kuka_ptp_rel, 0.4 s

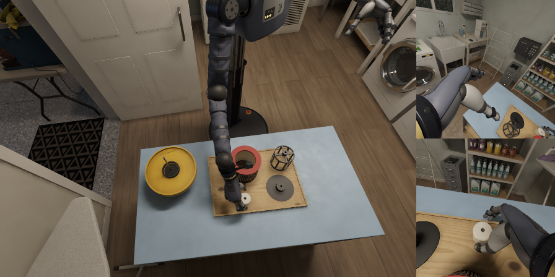R joints 16 20 25 55 32 -38 9, 573 -505 884, 32 33 -89, 72 -70 0, 68, tips 15 5 124, 24 88 126, 6 88 125, -10 40 66, -22 39 60. L joints 77 45 -59 140 43 -91 126, 480 73 1380, 39 -65 -65, -88 -47 -5, 96, tips 15 12 123, 21 -106 124, 4 -106 125, -13 -107 122, -28 -104 102. Torso joints 921. Base. Camera 702 -729 1863, -43 25 -87, 60 80 -6

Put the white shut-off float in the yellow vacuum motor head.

R: PTP_REL {A1 1.59, A2 0.27, A3 -0.76, A4 -5.22, A5 2.24, A6 3.31, A7 -3.01}
R: GRIP(68.0)
L: PTP_REL {A1 -0.15, A2 0.19, A3 0.02, A4 -0.20, A5 0.00, A6 0.35, A7 -0.19}
